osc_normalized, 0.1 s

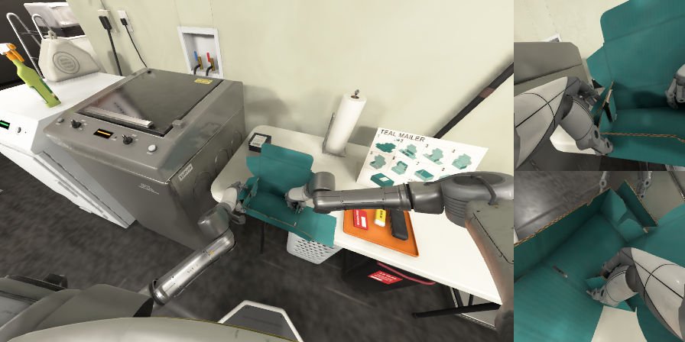R 594 -89 766, 10 -25 -96, 23 95 -22, 0, tips 17 41 134, 23 56 131, 4 52 125, -10 105 133. L 556 154 825, 46 -31 -83, -89 -23 -40, 85, tips 10 0 134, 25 -103 135, 6 -101 135, -11 -101 131. Base. Head 11 46. Camera 132 16 1466, 68 13 -72, 19 -98 0

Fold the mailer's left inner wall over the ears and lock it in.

[0.000, 0.000, 0.000, 0.000, 0.000, 0.000, 1.00, 0.000, 0.000, 0.000, 0.000, 0.000, 0.000, 0.000, 0.000, 0.000, 0.000, 0.000, 0.000, 0.002, -0.017, 0.005, 0.052, -0.008, -0.064, -0.60, 0.000, 0.000, 0.000, 0.000, 0.000, 0.000, 0.000, 0.000, 0.000, 0.000, 0.000, 0.000, 0.000, 0.000, 0.000, 0.000, 0.000]
